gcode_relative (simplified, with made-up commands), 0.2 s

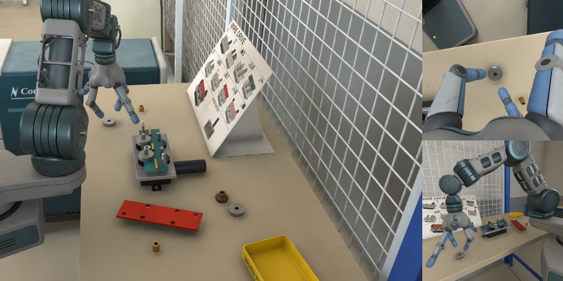R 466 293 56, 0 -1 -100, 96 27 -1, 43, tips 0 -31 157, 124 0 138, 0 31 157, -124 0 138. Base. Camera 24 -908 773, 48 69 -54, 84 -54 6

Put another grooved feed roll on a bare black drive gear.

G91 G1 X-0.1 Y6.0 Z-9.1 A0.1 B-0.1 C1.8 S42.7
